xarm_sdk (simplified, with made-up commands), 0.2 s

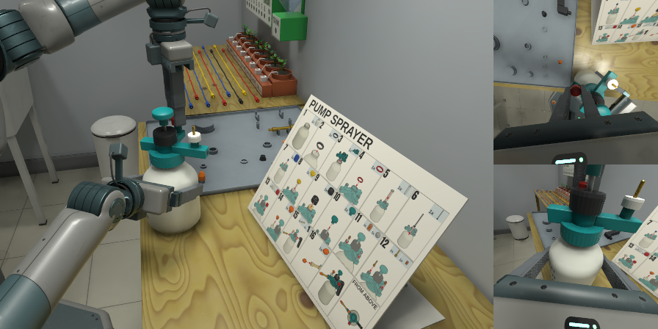R 457 189 93, 2 91 -41, 100 -2 0, 117. L 456 247 229, 0 0 -100, 70 -71 0, 25. Base. Camera 836 -485 593, -25 82 -51, 96 29 0
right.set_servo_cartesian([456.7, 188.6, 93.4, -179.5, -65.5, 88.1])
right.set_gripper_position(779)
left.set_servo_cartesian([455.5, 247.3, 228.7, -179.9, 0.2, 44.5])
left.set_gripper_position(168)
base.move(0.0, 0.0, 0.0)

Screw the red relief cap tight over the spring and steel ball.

right.set_servo_cartesian([456.6, 188.8, 93.4, -179.3, -65.4, 88.0])
right.set_gripper_position(714)
left.set_servo_cartesian([455.9, 247.3, 228.8, -179.9, 0.3, 3.7])
left.set_gripper_position(128)
